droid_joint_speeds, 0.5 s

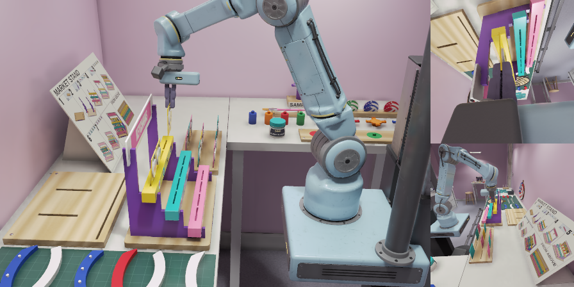R joints -12 20 -37 100 3 85 30, 504 -86 1062, 3 26 -97, -100 -1 -3, 1. Torso joints 466. Base. Camera 308 1057 1498, 6 -90 -44, -100 -6 0

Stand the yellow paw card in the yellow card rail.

[-0.37, -0.07, 0.08, 0.11, 0.08, -0.22, 0.48, 1.00, 0.000, 0.000, 0.000, 0.000]
